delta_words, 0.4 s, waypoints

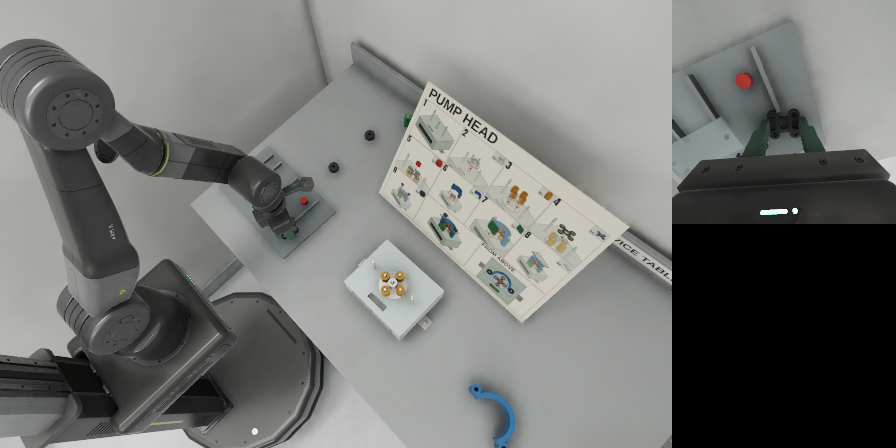R -259 923 385, 0 100 0, 45 0 -89, 41. Camera 941, -14 91 38, 99 15 0

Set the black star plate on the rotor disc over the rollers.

R right 5 up 25 near 5 ccw 1 close 4
